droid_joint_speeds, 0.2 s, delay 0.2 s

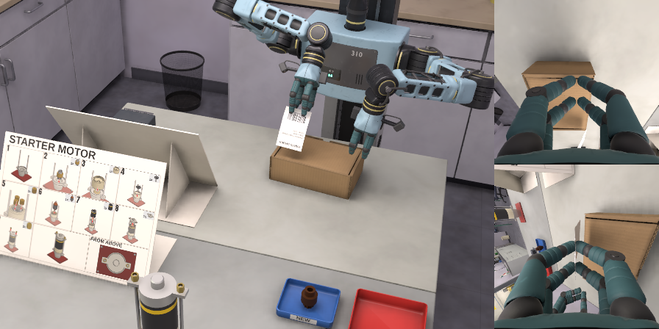R joints 131 26 -101 118 -94 80 90, 458 -26 203, 63 1 -77, -77 -3 -63, 0, tips 18 -7 129, 19 4 129, -19 3 129, -19 -7 129. L joints 105 46 -87 96 106 -95 -125, 484 166 144, 1 -14 -99, 100 4 0, 1, tips 18 9 131, 19 -9 131, -19 -9 131, -19 9 131. Torso joints 601. Base. Camera 2009 495 1124, -76 -33 -56, -42 91 3

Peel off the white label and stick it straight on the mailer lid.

[-0.05, -0.08, -0.05, 0.35, -0.14, 0.02, 0.45, 1.00, 0.000, 0.000, 0.000, 0.000, 0.000, 0.000, 0.000, 0.000, 0.000, 0.000, 0.007, -0.002, 0.00, 0.01, 0.01, 0.02, 0.00, 0.00, 0.01, 0.98, 0.000, 0.000, 0.000, 0.000, 0.000, 0.000, 0.000, 0.000, 0.000, 0.000, 0.000, 0.000, 0.000, 0.000, 0.000, 0.00]
